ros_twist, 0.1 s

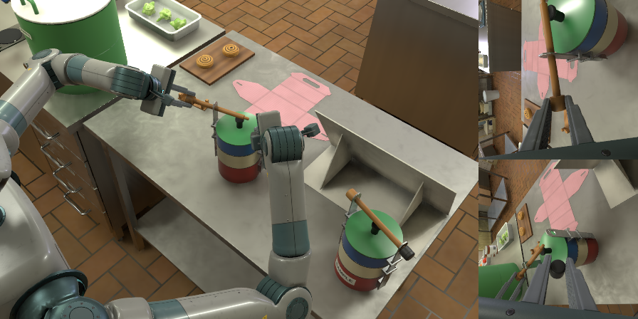R 678 -30 291, 37 64 -68, -30 -61 -74, 25. L 652 255 235, 71 10 -69, -65 -29 -71, 24. Base. Camera 102 -625 1163, 42 50 -76, 77 -64 1

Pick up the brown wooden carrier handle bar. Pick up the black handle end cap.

right_twist: {linear: {x: 0.152, y: 0.009, z: -0.058}, angular: {x: 0.23, y: 0.64, z: -0.21}}
right_gripper: {position: 0.015}
left_twist: {linear: {x: 0.053, y: -0.106, z: 0.000}, angular: {x: 0.00, y: 0.00, z: 0.00}}
left_gripper: {position: 0.000}
cmd_vel: {linear: {x: 0.000, y: 0.000}, angular: {z: 0.00}}
